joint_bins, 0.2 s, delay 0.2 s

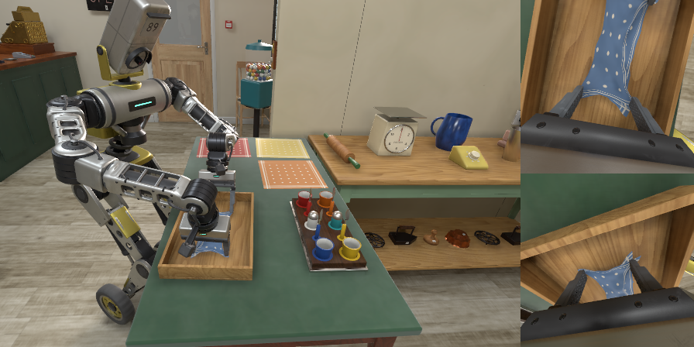R joints 84 34 -93 52 107 -85 -97, 556 -245 21, -12 27 -96, -92 -40 0, 77. L joints 58 4 -61 84 52 -89 2, 466 -83 22, 16 -31 -94, -89 -46 0, 83. Torso joints 289. Base. Camera 907 -696 543, -38 80 -46, 89 45 4

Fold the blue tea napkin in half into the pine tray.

127 128 129 127 128 128 126 181 127 128 128 127 128 129 127 195 128 128 128 128
